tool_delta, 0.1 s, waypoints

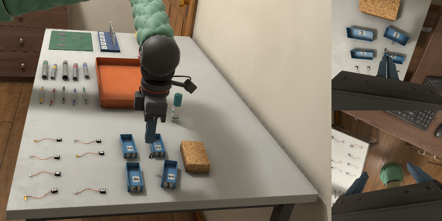R -383 356 575, 0 100 0, -68 0 -74, 110. L 21 486 769, 0 100 0, 11 0 -99, 5. Camera 590, 6 47 88, 99 -12 0

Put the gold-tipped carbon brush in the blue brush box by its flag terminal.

R499500500500500500500 L531510502500500486495
